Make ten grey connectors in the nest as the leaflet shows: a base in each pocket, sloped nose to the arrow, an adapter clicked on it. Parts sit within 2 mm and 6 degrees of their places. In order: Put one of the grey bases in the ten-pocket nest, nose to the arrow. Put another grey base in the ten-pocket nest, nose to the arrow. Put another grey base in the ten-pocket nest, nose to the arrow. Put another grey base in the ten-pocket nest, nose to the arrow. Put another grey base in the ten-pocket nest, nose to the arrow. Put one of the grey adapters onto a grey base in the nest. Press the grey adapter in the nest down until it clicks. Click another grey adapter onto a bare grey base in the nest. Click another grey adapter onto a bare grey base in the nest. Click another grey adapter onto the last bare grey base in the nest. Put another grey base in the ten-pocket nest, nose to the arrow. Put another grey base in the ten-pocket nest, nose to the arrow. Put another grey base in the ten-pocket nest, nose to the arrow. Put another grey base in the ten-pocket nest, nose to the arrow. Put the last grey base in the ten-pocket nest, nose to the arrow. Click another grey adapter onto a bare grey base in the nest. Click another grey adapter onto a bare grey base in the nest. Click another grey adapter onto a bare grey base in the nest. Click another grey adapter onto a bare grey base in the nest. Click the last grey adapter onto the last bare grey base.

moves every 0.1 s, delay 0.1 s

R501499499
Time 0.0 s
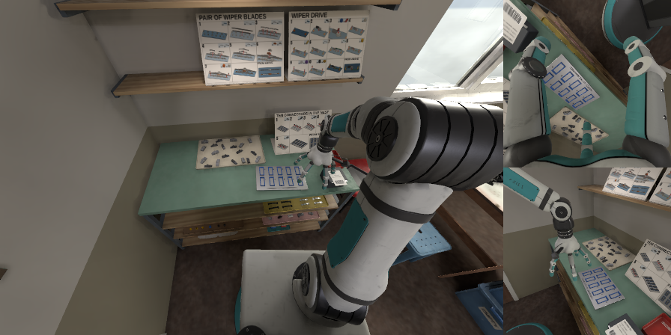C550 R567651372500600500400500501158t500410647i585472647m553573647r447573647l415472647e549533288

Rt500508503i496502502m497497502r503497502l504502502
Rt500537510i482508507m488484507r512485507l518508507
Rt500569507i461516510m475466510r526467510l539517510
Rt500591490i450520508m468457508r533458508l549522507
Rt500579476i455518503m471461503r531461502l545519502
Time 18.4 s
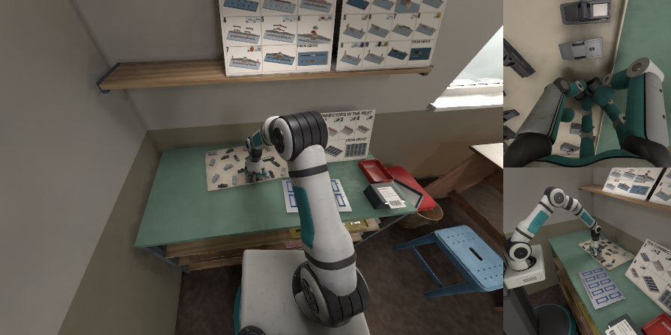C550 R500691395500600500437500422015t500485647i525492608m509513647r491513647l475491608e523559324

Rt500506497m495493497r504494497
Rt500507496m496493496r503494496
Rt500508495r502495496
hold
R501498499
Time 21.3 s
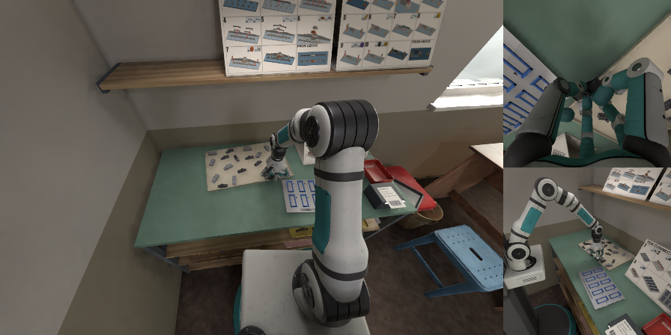C550 R527680386500600500507500600012t500485647i525492608m507511647r492512647l475491608e536547313

R517499493500538500500
R517499494500539500500
R518500494500539500500
R518500494501538500500
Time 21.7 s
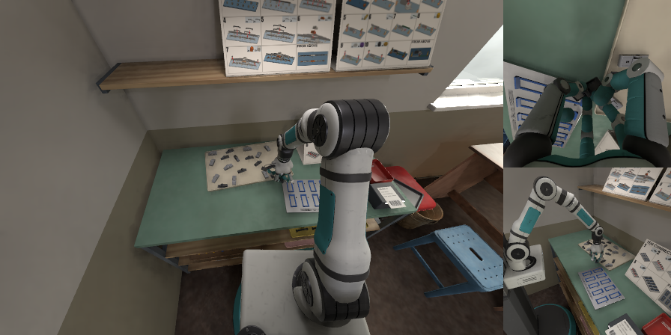C550 R534680384500600500560500580012t500485647i525492608m507511647r492512647l475491608e539545311

R518500494501538500500
R517500493500537500500
R516501494500533500500
R515501495500528500500
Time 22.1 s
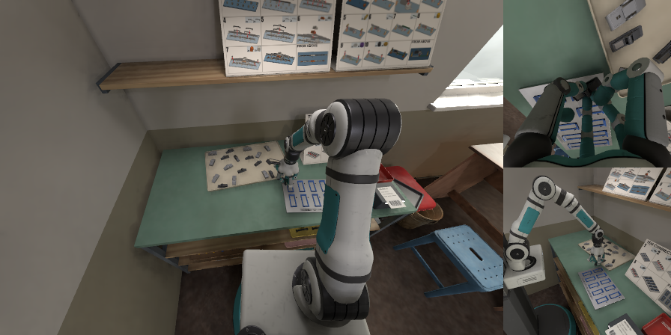C550 R541680382500600500593500536012t500485647i525492608m507511647r492512647l475491608e542544310

R513501495500521500500
R511502495500514500500
R509502496500507500500
R508502497
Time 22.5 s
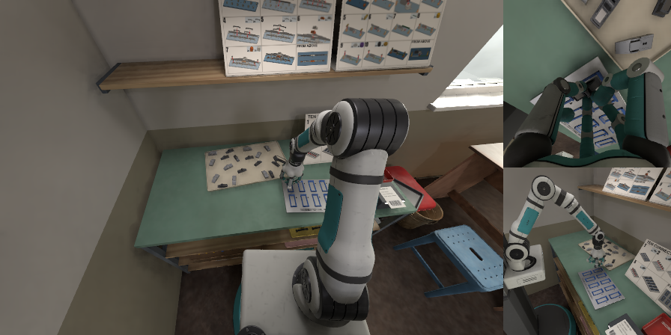C550 R546681380500600500600500504012t500485647i525492608m507511647r492512647l475491608e544544310

R506501497
R504500498500500500500
hold
hold
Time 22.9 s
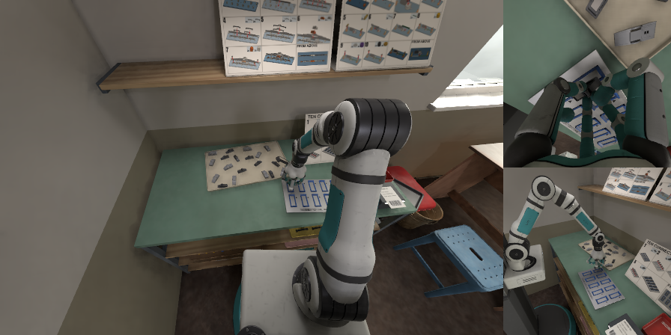C550 R549682379500600500600500501012t500485647i525492608m507511647r492512647l475491608e545544310

hold
R501504499502500501500
R501509499504499501500
R502512499504499500500
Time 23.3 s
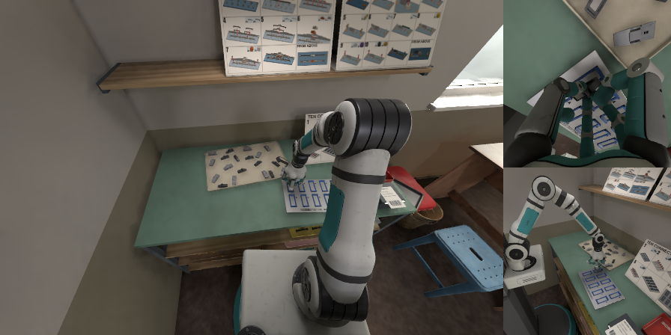C550 R549683379500600501600500501012t500485647i525492608m507511647r492512647l475491608e546544310

R501511499
R501509499501500501500
R501507499501500501500
R501504499
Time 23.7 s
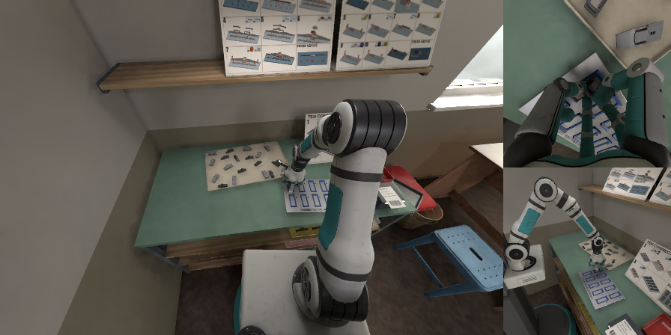C550 R549688379499600505600501502012t500485647i525492608m507511647r492512647l475491608e546546312

R500502499
hold
hold
hold
Rt500487499m505507500r495507500
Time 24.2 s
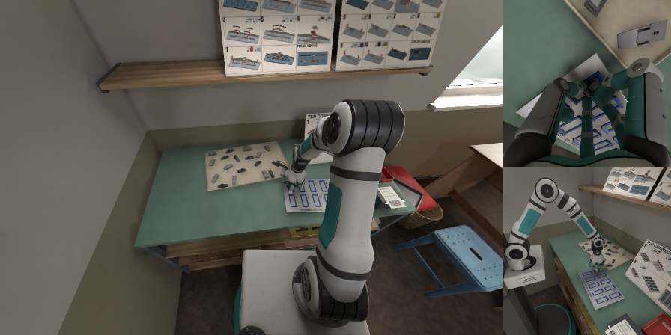C550 R549689379499600505600501502012t500485647i525492608m507511647r492512647l475491608e546547313

Rt500489498
Rt500489497r495507500
Rt500494500m506508500r495507500
Rt500499502m504504500r497504500
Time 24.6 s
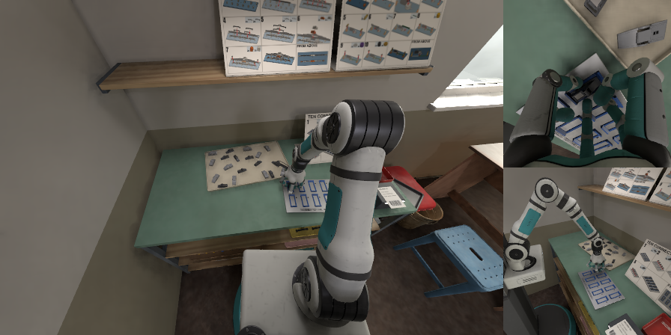C550 R549689379499600505600501502028t500475645i525492608m511517647r488517646l475491608e546546313

Rt500502502m502502500r499502500
Rt500503501r500500501
Rm500499500
hold
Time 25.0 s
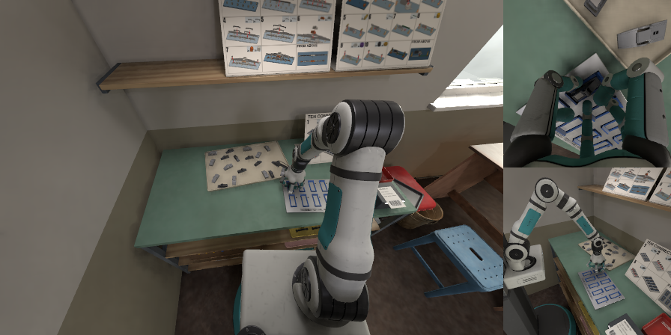C550 R549689379499600505600501502035t500474646i525492608m514520647r485521646l475491608e546546313

hold
R501490499
R500481500
R495478505500504500500
R488481511499508500500
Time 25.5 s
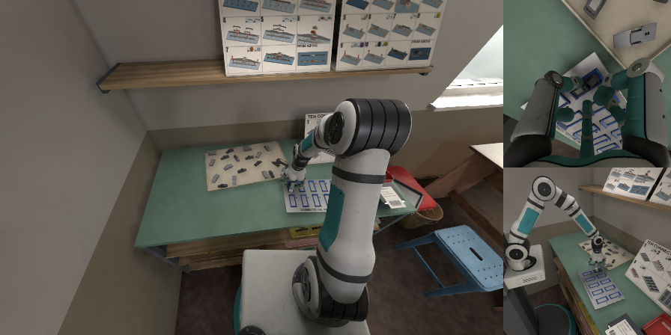C550 R549684380499600505600501502034t500475646i525492608m514520646r486520647l475491608e546545311

R480487521499513500500
R472494529499517501500
R466497534498522501500
R463498537498526501500
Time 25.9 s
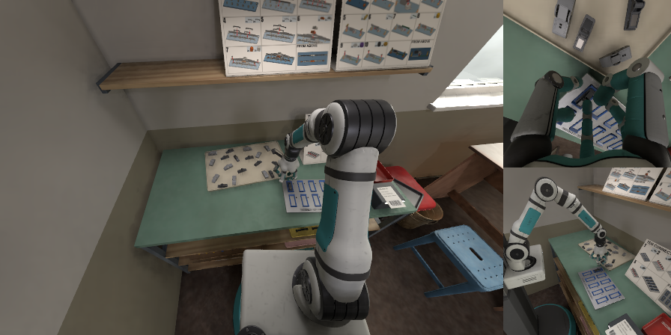C550 R539680390499600504598501480034t500475646i525492608m514520646r486520647l475491608e542546313

R462499538499528501500
R463499538499528501500
R465499536499524500500
R467500533500520500500
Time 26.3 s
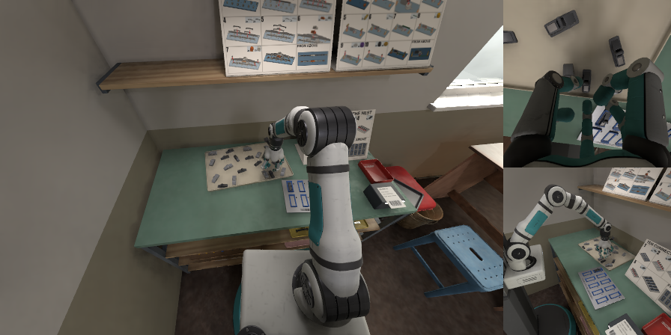C550 R523679406500600501582501443034t500475646i525492608m514520646r486520647l475491608e535555323

R471501529500515500500
R476501525500510501500
R481502520501505501500
R485503515501502500500
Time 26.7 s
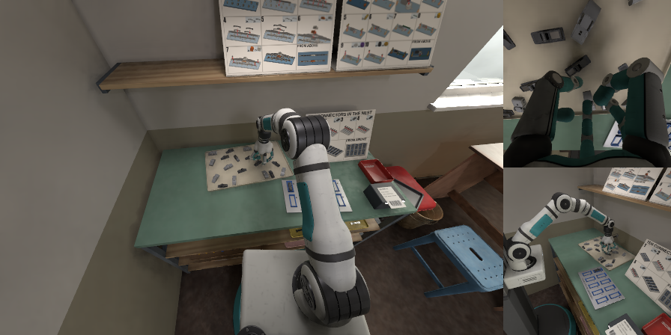C550 R511680418500600500569500428034t500475646i525492608m514520646r486520647l475491608e529566331

R490503510
R494503506
R498501503
hold
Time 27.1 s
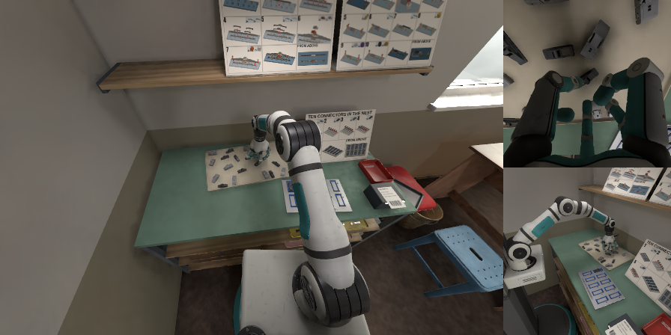C550 R506682423500600500569500427034t500475646i525492608m514520646r486520647l475491608e526572334

hold
hold
R501507499
R500515500
R500518500
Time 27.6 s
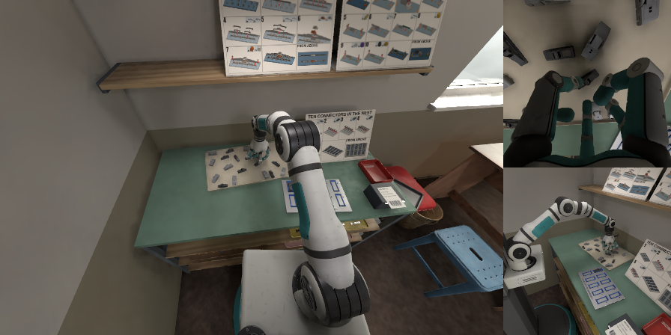C550 R506682423500600501569500427034t500475646i525492608m514520646r486520647l475491608e526573334

R501514500
R501510498
R501506499
hold
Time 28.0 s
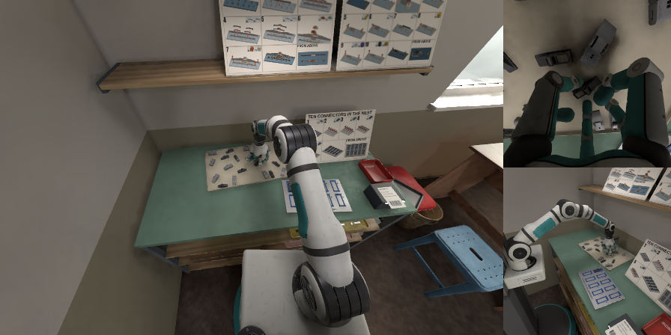C550 R506690423500600500569500427034t500475646i525492608m514520646r486520647l475491608e526577336

R501500499
hold
hold
Rt500509500m495493500r505493500
Rt500511500
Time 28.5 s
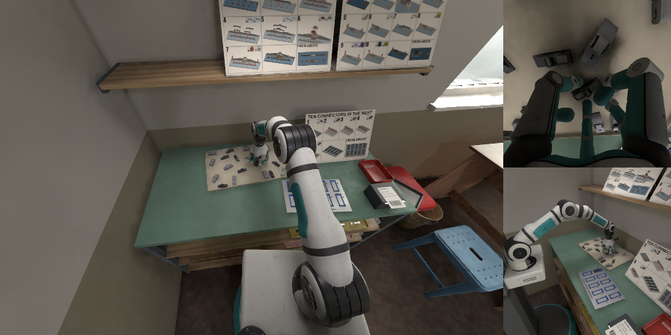C550 R506691423500600500569500427033t500475646i525492608m514520646r486520647l475491608e526577336

Rt500509500m495493500r505492500
Rr503495499
hold
Rt500502500m497496499r503497498
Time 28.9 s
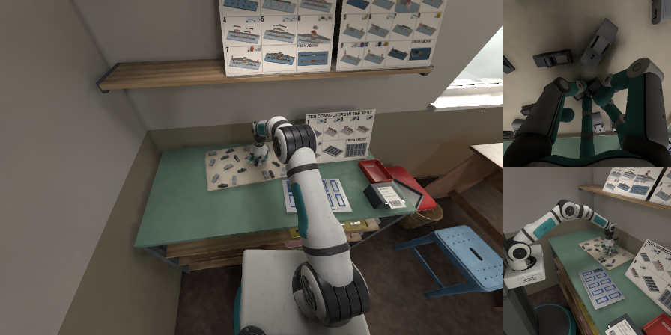C550 R506691423500600500569500427016t500485647i525492608m510513647r490513647l475491608e526577336

Rt500504500m496495499r504495498
Rt500505499m495494498r504494497
Rt500506498m495493497
Rt500506497m496493496r503494497
Rt500507495m497494495r502494497
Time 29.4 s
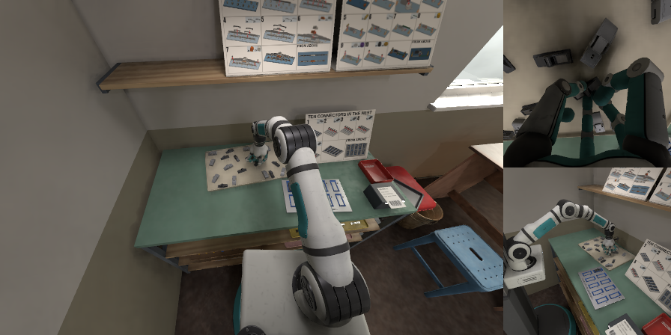C550 R506691423500600500569500427012t500485648i525492608m507511647r492511647l475491608e526577336

hold
R501498499
R501490499
R502481498500499501500
R507476495500496501500
R514476490500494500500
